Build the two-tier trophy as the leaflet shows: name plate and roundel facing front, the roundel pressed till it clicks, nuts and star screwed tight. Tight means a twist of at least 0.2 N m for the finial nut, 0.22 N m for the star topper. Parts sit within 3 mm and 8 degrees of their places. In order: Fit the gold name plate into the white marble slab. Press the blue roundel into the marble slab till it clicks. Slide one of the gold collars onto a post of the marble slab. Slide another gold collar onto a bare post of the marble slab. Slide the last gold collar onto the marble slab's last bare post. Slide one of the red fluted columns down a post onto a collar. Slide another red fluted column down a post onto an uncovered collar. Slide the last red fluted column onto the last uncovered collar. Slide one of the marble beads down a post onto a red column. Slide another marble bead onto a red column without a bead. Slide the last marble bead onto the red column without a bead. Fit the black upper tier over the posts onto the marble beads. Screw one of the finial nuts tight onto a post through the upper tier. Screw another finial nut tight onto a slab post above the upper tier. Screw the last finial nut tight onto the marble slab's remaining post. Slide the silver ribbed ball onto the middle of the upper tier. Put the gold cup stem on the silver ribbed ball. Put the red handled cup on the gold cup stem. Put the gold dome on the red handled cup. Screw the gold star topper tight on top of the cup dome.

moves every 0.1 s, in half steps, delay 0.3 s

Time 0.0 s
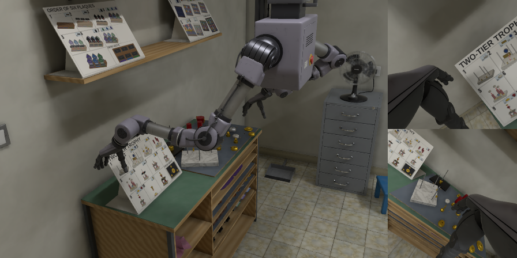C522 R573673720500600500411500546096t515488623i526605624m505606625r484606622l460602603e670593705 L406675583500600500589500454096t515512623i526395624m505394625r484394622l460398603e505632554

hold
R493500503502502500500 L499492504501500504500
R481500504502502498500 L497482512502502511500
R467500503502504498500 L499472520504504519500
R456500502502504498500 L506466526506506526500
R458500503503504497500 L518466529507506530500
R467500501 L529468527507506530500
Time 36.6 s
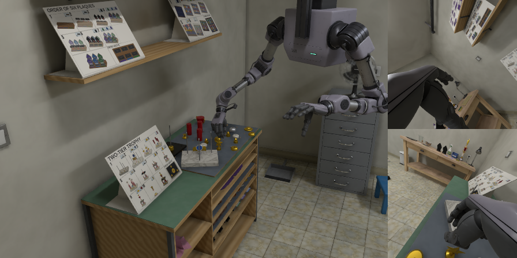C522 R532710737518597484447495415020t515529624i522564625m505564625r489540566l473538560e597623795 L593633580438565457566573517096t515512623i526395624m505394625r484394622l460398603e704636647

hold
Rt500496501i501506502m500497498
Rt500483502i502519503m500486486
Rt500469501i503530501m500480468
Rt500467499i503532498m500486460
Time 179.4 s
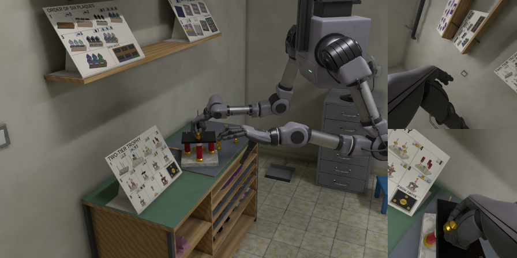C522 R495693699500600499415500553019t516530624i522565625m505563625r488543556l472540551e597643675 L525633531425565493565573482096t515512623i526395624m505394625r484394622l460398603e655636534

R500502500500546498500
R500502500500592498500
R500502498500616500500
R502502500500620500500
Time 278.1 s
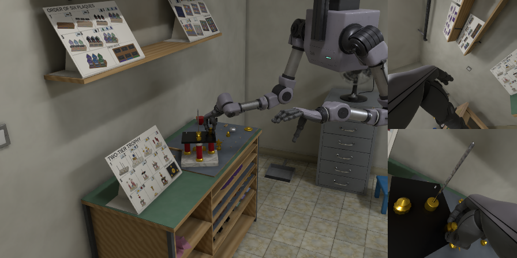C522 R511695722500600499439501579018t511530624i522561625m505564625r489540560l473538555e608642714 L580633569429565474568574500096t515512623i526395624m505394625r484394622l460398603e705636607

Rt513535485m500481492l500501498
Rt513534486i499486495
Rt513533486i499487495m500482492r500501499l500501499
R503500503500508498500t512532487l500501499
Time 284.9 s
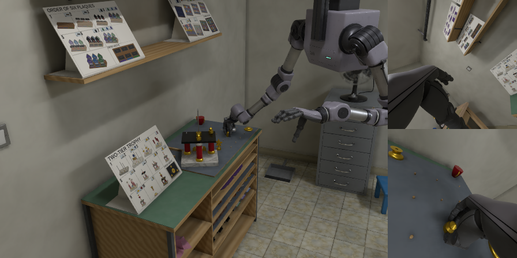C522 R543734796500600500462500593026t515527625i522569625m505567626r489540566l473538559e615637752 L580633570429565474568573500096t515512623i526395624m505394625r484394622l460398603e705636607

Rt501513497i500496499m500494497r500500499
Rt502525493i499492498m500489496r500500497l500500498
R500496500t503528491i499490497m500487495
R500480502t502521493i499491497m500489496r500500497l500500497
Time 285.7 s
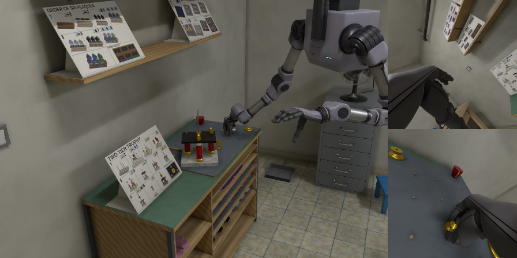C522 R543732796500600500462500593019t515530624i522565625m505563626r489540563l473538557e617637753 L580633570429565474568574500096t515512623i526395624m505394625r484394622l460398603e705636607

R466482453498464500500l500501498
R462488450498462500500
R462490452500462500500t502520494m500489496r500501498l500501498
R462488450500462500500
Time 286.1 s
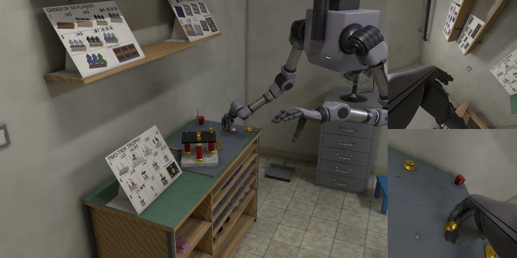C522 R538724790500600500447500585019t515530624i522565625m505563625r488541558l473538554e622637756 L580633570429565474568573500096t515512623i526395624m505394625r484394622l460398603e705636607

R462488450500462500500
R462488450500460502500r500501499l500501499
R464490453498462502500
R471490458498468500500t503521493
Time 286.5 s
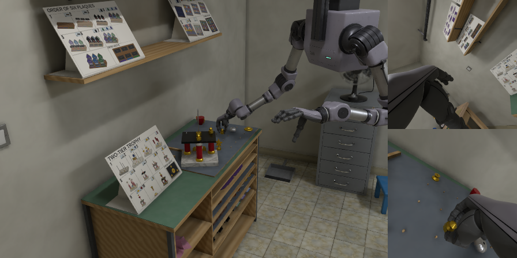C522 R531722780500600500426500568019t515530624i522565625m505563626r488542556l473539552e621637754 L580633570429565474568573500096t515512623i526395624m505394625r484394622l460398603e705636607

R475492467500476500500
R486496482500486500500
R495498495t502520493
hold
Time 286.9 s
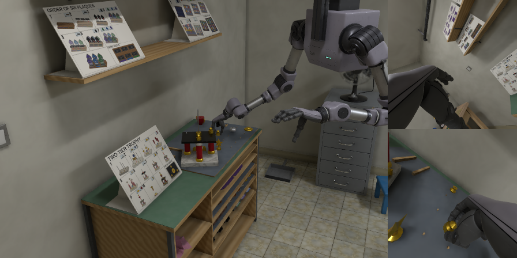C522 R524720770500600500412500547019t515530624i522565625m505563626r488543556l472540551e619638752 L580633570429565474568574500096t515512623i526395624m505394625r484394622l460398603e705636607

R500500500
hold
B498497503
B495491508
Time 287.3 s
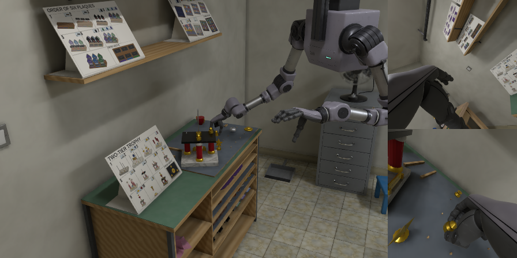C522 R523719769500600500410500544019t515530624i522565625m505563626r488543556l472540551e619638752 L580633570429565474568574500096t515512623i526395624m505394625r484394622l460398603e705636607

B491484514
B487477521
B483470527
B480464532
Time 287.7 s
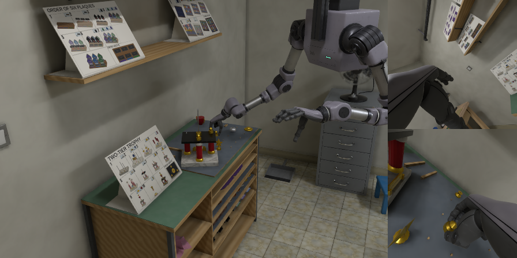C522 R521720769500600499409500542019t515530624i522565625m505563626r488543556l472540551e618638755 L583633571430565472568574501096t515512623i526395624m505394625r484394622l460398603e707636611

B477458537
B475453541
B472447547
B470444549
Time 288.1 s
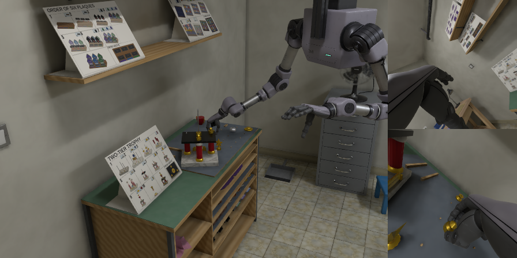C522 R516720773500600500406501534019t515530624i522565625m505563626r488543556l472540551e614638766 L595633581432565466567573507096t515512623i526395624m505394625r484394622l460398603e715636631

B469441552
B467437556
B466434558
B465433559
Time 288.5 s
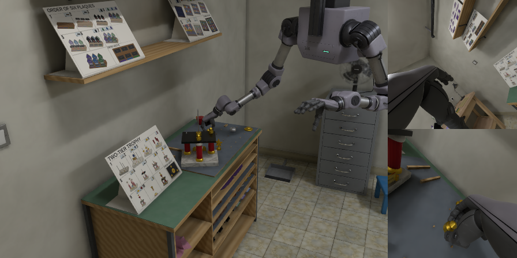C522 R509720777500600500403501522019t515530624i522565625m505563626r488543556l472540551e607638780 L609633596437565458566574515096t515512623i526395624m505394625r484394622l460398603e722636656

B465432559
B465433559
B466434558
B466435558
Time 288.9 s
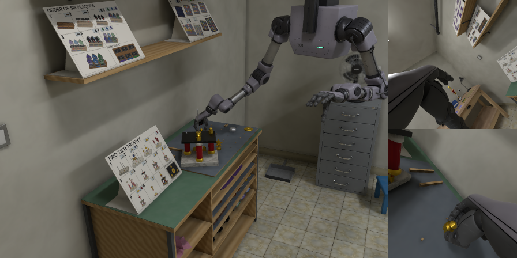C522 R497720781501600500400501506019t515530624i522565625m505563626r488543556l472540551e594638800 L627633619445565449563574526096t515512623i526395624m505394625r484394622l460398603e728636696

B467437555
B469441552
B471446548
B473450544
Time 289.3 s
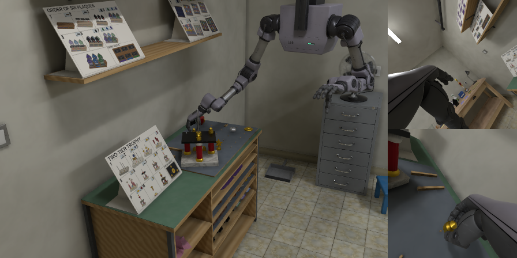C522 R485720783500600500401500489019t515530624i522565625m505563626r488543556l472540551e578638817 L640633645454565440557574536096t515512623i526395624m505394625r484394622l460398603e727636737

B476455540
B478460536
B482467530
B485473524
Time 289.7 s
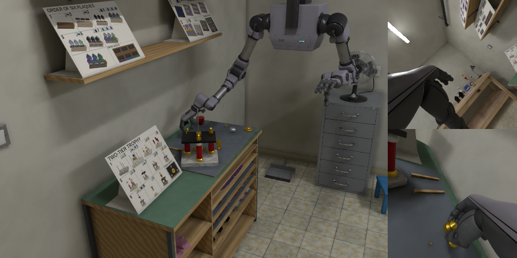C522 R476720783501600500403501476019t515530624i522565625m505563626r488543556l472540551e562638830 L647633667462565434552574544096t515512623i526395624m505394625r484394622l460398603e721636772

B489480518
B492486512
B496493506
hold
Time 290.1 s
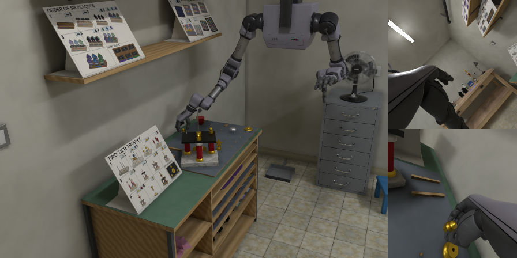C522 R469719782501600500405501468019t515530624i522565625m505563626r488543556l472540551e551638837 L650633681468565431548574548096t515512623i526395624m505394625r484394622l460398603e714636794

hold
hold
hold
hold
